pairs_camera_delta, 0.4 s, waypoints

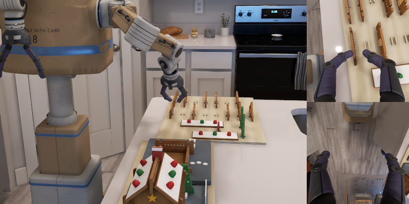R -434 -92 1346, 2 95 31, 99 2 -13, 126, tips 0 -74 146, 0 74 147. L 88 -11 1726, 12 64 76, 97 9 -23, 21, tips 0 19 146, 0 -18 146. Base. Camera 604, -2 -95 -30

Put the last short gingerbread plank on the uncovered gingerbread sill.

R: position x=+0 y=+0 z=+0 rotation rx=-0.1 ry=+0.0 rz=+0.0 | L: position x=-12 y=+4 z=+36 rotation rx=+2.8 ry=-4.9 rz=-4.2 grip=+1 index index_x=+0 index_y=-1 index_z=+0 | base forward=+0 left=+0 turn_left=+0.0
